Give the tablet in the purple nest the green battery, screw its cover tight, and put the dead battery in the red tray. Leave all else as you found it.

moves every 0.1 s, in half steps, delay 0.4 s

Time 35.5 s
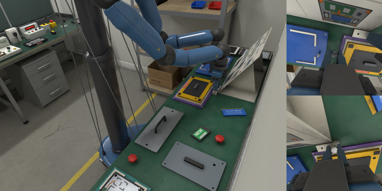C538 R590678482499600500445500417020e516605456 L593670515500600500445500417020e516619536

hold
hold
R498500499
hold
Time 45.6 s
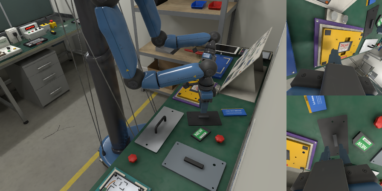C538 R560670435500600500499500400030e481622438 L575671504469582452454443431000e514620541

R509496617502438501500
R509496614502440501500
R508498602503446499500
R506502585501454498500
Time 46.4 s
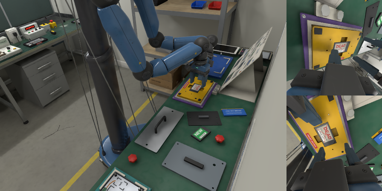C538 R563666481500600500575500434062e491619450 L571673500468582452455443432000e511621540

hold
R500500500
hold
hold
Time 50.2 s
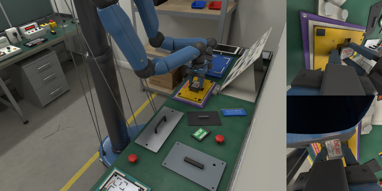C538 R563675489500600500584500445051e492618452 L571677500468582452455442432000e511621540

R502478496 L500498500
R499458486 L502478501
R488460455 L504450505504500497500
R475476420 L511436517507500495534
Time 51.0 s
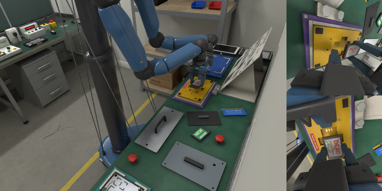C538 R562668482500600500584500445051e491619450 L572670501469583453454444431000e510621540

R467502389 L565502594539502474500
R465502388 L557498583535502478500
R464500387 L542498564527500483500
R464500387 L527500542518500487500
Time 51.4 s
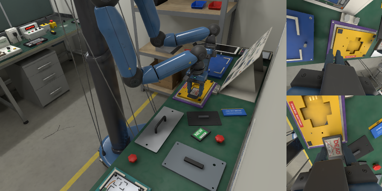C538 R555667458500600501584500445051e479622442 L583666518484595475448470420018e513620541

R466502386 L514500521
R466502386 L505500507504500497500
R466500386
R465500388
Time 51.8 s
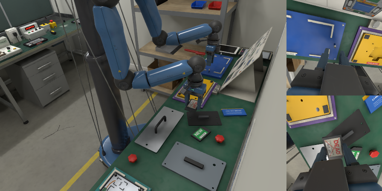C538 R547667433500600501584500445051e470623438 L594666534498600497445497417034e516619541

R465500388
R466500386
R466500386
R466500386
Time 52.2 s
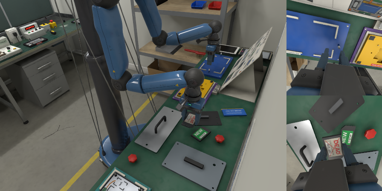C538 R540667409500600501584500445051e467623438 L595666536500600500445500417034e516619541

R466500383
R466500383
R466500386
R466500386
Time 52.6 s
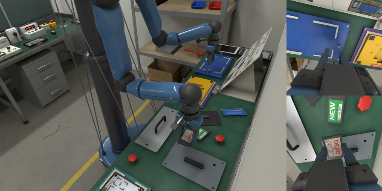C538 R532667384500600501584500445051e471623434 L595666536500600500445500417034e516619541

R466498383
R466498383
R466498386
R466498386
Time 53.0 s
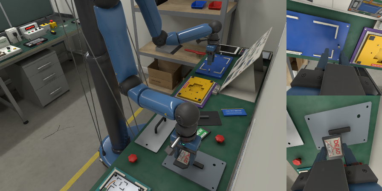C538 R525668359500600501584500445051e477621424 L595666535500600500445500417034e516619541

R466498383
R465498388
R470502400
R476508414
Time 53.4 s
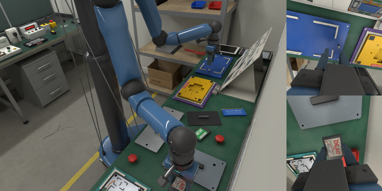C538 R517668335500600501584500445051e481616408 L595666535500600500445500417034e516619541

R484520446
R495528477
R500520496
hold
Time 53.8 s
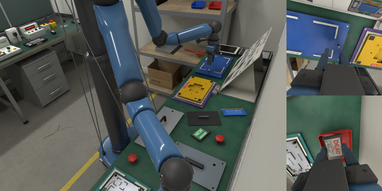C538 R510668312500600501583500445051e484606389 L595666535500600500445500417034e516619541

R502500501
hold
hold
hold
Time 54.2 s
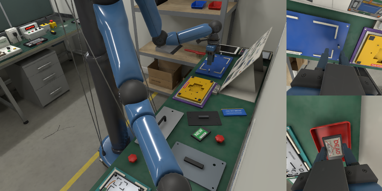C538 R509673307500600500584500445051e484600381 L595666535500600500445500417034e516619541

hold
R498496499
hold
R497496501
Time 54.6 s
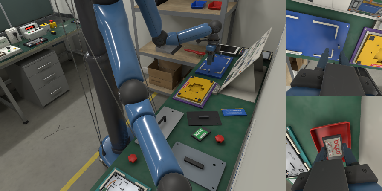C538 R509673307500600500584500445051e484600381 L595666535500600500445500417034e516619541

R497498501
hold
hold
R496518498
R492536498
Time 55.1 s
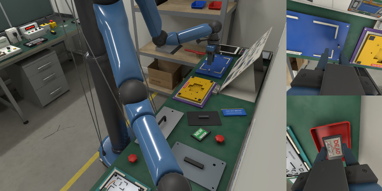C538 R509673307500600500584500445051e484600381 L595666535500600500445500417034e516619541

R494540499 L498498499
R498536499
R498528499
R499518502500500500511
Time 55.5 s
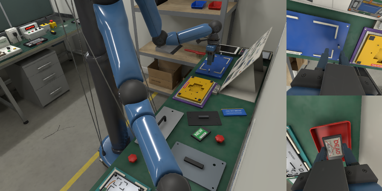C538 R508674306500600500584500445051e484600381 L595666535500600500445500417034e516619541

R500508500
hold
L500500500
L500500500
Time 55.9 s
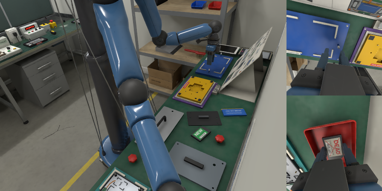C538 R508683306500600500584500445051e485597378 L595666535500600500445500417034e516619541

hold
hold
hold
R499480502
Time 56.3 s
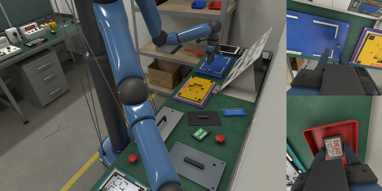C538 R508684306500600500584500445062e485596377 L595666535500600500445500417034e516619541

R500462500
R500456500
R501454503
R506448515500502500500
